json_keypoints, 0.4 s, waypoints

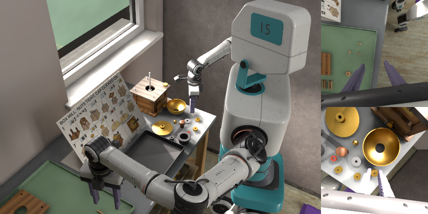R 311 -361 34, 0 0 -100, 21 -98 0, 23. L 470 400 227, 0 0 -100, -100 3 0, 64. Base. Camera 137 1009 1215, 18 -74 -65, -97 -24 0
{"right": {"points": [311.2, -360.8, 153.5, 306.1, -339.6, 33.5, 315.4, -381.7, 33.5]}, "left": {"points": [470.5, 399.6, 347.2, 428.3, 400.7, 227.3, 512.2, 398.4, 227.1]}, "base": [0.0, 0.0, 0.000]}

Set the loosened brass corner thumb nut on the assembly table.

{"right": {"points": [311.0, -361.0, 136.0, 305.6, -332.3, 16.1, 315.6, -389.5, 16.0]}, "left": {"points": [470.4, 399.7, 347.1, 428.2, 400.8, 227.2, 512.0, 398.5, 227.0]}, "base": [-0.1, 0.0, 0.000]}
